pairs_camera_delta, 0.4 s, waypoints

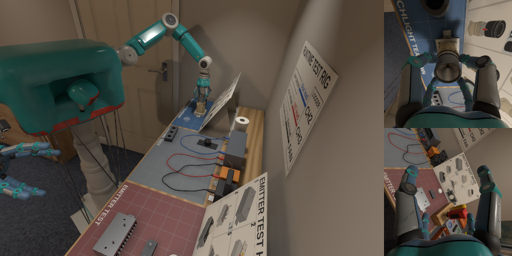R -350 101 438, 91 24 34, 19 48 -86, 126, tips 0 -73 123, 72 0 123, 0 72 123, -72 0 123. L 65 -208 1225, -7 82 57, 92 -17 35, 56, tips 0 35 123, 34 0 123, 0 -35 123, -35 0 123. Base. Camera 664, 5 -81 -58

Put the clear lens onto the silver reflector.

R: position x=+0 y=+0 z=+0 | L: position x=-35 y=-25 z=-34 rotation rx=+0.4 ry=-4.9 rz=-3.5 grip=+2 thumb thumb_x=+0 thumb_y=+1 thumb_z=+0 index index_x=+1 index_y=+0 index_z=+0 middle middle_x=+0 middle_y=+0 middle_z=+0 ring ring_x=-1 ring_y=+0 ring_z=+0 | base forward=+0 left=+0 turn_left=+0.0
